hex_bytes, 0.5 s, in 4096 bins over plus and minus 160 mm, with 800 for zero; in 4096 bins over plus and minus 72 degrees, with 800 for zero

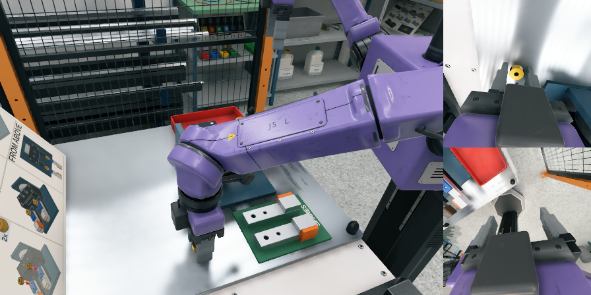R 154 268 839, 0 100 0, -4 0 100, 94. L -17 489 343, 0 100 0, -37 0 93, 38. Base. Camera 502, 3 61 79, 100 -5 0

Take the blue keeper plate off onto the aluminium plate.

8008008008008008000007B282B69B80080080097F800800800
